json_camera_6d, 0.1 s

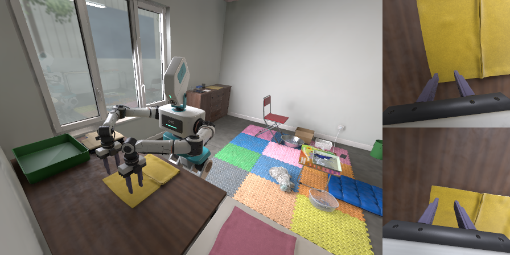R -473 256 973, -3 91 41, 61 -31 73, 50. L -295 319 848, -4 91 41, 61 -31 73, 50. Base. Camera 1478, 3 -91 -41
{"right": {"position": [-0.473, 0.256, 0.973], "rotation": [-0.789, -0.276, 0.549, 0.614, -0.311, 0.726], "gripper": 0.050}, "left": {"position": [-0.295, 0.319, 0.848], "rotation": [-0.792, -0.278, 0.543, 0.609, -0.307, 0.731], "gripper": 0.050}, "base": [0.000, 0.000, 0.000]}

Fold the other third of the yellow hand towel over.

{"right": {"position": [-0.484, 0.274, 0.963], "rotation": [-0.789, -0.276, 0.549, 0.614, -0.328, 0.718], "gripper": 0.054}, "left": {"position": [-0.306, 0.336, 0.840], "rotation": [-0.792, -0.277, 0.544, 0.610, -0.326, 0.722], "gripper": 0.054}, "base": [0.000, 0.000, 0.000]}
